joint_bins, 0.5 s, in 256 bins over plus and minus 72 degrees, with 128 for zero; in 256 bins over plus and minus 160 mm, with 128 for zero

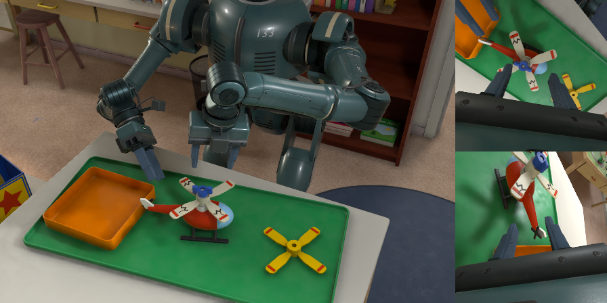R joints 43 24 -30 110 -120 79 -67, 514 -41 113, 41 67 -61, 72 18 67, 46. L joints 97 28 -74 78 -77 103 -96, 507 105 199, -7 -21 -98, -50 85 -15, 62. Torso joints 258. Base. Camera 1170 477 848, -69 -35 -64, -43 90 -3

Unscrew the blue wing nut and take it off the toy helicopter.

131 124 119 123 116 125 124 108 135 117 111 121 120 126 111 144 127 128 128 128
